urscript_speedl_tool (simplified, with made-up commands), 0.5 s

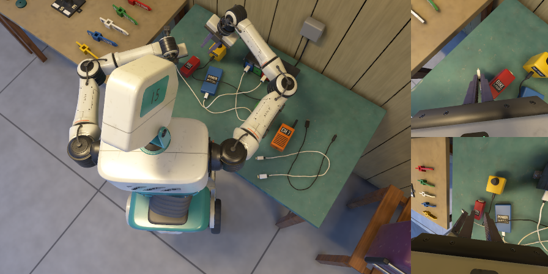R -24 1153 814, -42 90 14, 74 42 -52, 27. L -174 1254 814, -3 93 35, 96 -7 27, 8. Base. Camera 2095, -2 94 33, 100 3 0

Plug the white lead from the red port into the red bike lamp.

right: speedl(in_tool([-0.157, 0.043, -0.011, 0.33, -0.58, -0.29]), a=5)
right: rq_move(201)
left: speedl(in_tool([-0.085, -0.011, -0.096, -0.65, -0.11, 0.27]), a=5)
left: rq_move(255)
set_base([0.000, 0.000, 0.000])
